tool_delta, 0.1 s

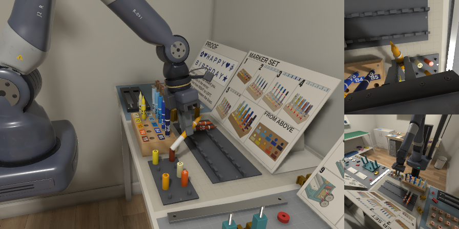R 48 332 645, 20 98 -7, 44 -16 -88, 14. Base. Camera 441, 1 41 91, 100 -2 0

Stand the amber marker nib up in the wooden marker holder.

R475482482498517496486 B500500500
